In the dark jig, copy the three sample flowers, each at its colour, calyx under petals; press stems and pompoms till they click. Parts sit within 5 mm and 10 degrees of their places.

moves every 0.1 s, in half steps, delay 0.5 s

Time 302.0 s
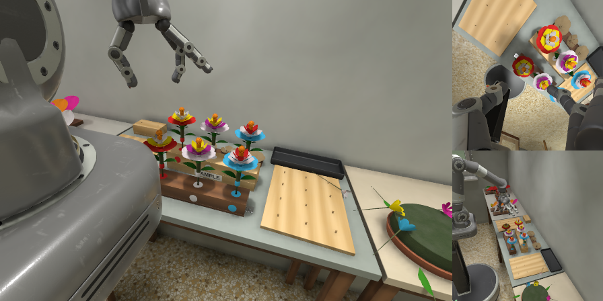C529 R460523384509599504592490539079t500448676i530625657m500550678r470624657e458401298

hold
hold
hold
hold
hold
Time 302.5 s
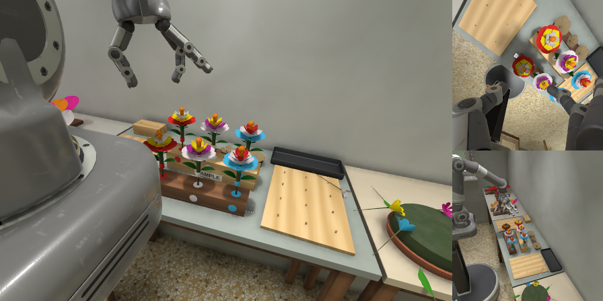C529 R460523384509599504592490539079t500448676i530625657m500550678r470624657e458401298

done
